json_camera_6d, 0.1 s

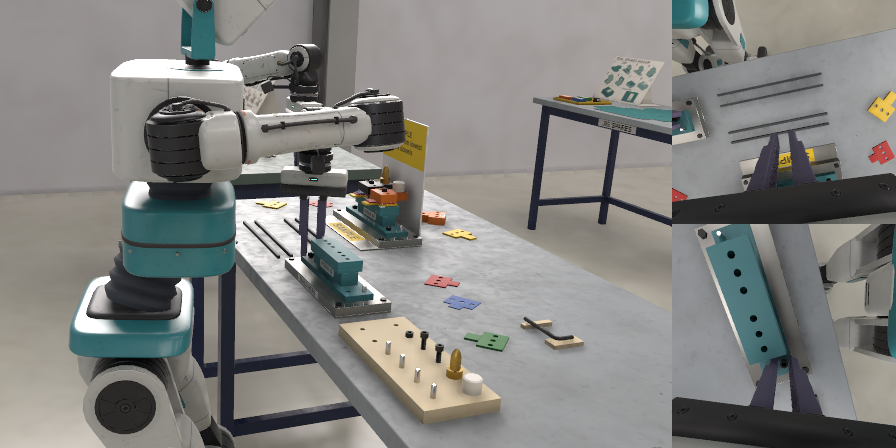R -50 52 1597, -5 96 28, -100 -7 5, 18. L -81 -120 1818, -5 96 28, -32 -28 90, 17. Base. Camera 546, 5 -96 -28
{"right": {"position": [-0.050, 0.052, 1.597], "rotation": [-0.068, 0.275, -0.959, -0.996, -0.067, 0.051], "gripper": 0.018}, "left": {"position": [-0.081, -0.120, 1.818], "rotation": [-0.945, 0.046, -0.323, -0.323, -0.279, 0.904], "gripper": 0.017}, "base": [0.000, 0.000, 0.000]}

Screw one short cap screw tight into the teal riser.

{"right": {"position": [-0.049, 0.052, 1.598], "rotation": [0.134, 0.283, -0.950, -0.990, -0.009, -0.142], "gripper": 0.000}, "left": {"position": [-0.081, -0.120, 1.818], "rotation": [-0.945, 0.046, -0.323, -0.323, -0.280, 0.904], "gripper": 0.017}, "base": [0.000, 0.000, 0.000]}
